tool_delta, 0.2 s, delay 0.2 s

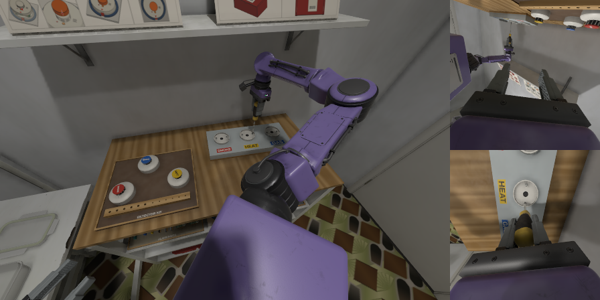R 157 434 635, -1 100 0, -42 -1 91, 30. L -344 452 10, 46 6 89, -89 1 46, 60. Base. Head -62 49. Camera 646, 0 75 66, 100 0 0

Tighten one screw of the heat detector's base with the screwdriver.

R500500498501500448490 L500500501 B500500500
